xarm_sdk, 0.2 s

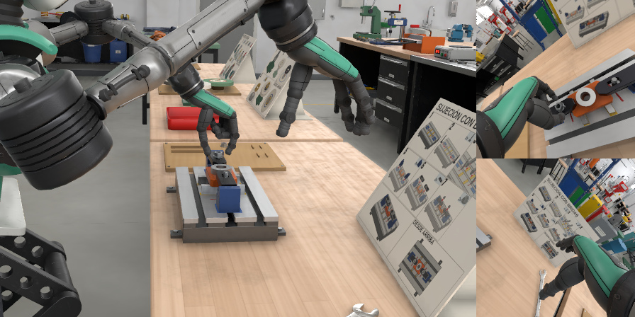R 467 -400 258, 0 1 -100, 100 0 0, 96, tips 15 -12 123, 21 106 124, 4 106 125, -13 107 122, -28 104 102. L 488 42 108, 0 -2 -100, -98 18 -1, 17, tips 15 -24 124, 15 -70 125, 6 -44 74, -10 -40 66, -21 -39 60. Base. Camera 32 -1099 437, 39 88 -27, 92 -39 4
right.set_servo_cartesian([467.2, -400.1, 258.2, -179.8, -0.4, 90.2])
right.set_gripper_position(850)
right.move_thumb(15.0, -12.1, 123.1)
right.move_index(21.1, 105.7, 124.2)
right.move_middle(4.0, 106.3, 125.3)
right.move_ring(-12.5, 106.7, 121.6)
right.move_little(-28.1, 104.4, 102.2)
left.set_servo_cartesian([487.8, 41.7, 108.4, -179.6, -1.4, -100.4])
left.set_gripper_position(155)
left.move_thumb(14.8, -24.1, 124.5)
left.move_index(14.8, -69.6, 125.2)
left.move_middle(6.4, -43.6, 74.1)
left.move_ring(-9.8, -39.9, 66.3)
left.move_little(-21.4, -38.8, 59.8)
base.move(0.0, 0.0, 0.0)

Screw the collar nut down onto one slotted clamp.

right.set_servo_cartesian([467.3, -400.4, 258.0, -179.9, -0.4, 90.2])
left.set_servo_cartesian([488.6, 41.1, 108.0, -180.0, -0.9, -73.0])
left.set_gripper_position(156)
left.move_thumb(15.0, -23.5, 124.2)
left.move_middle(6.3, -43.7, 74.3)
left.move_ring(-9.8, -40.0, 65.8)
left.move_little(-21.2, -38.9, 59.3)
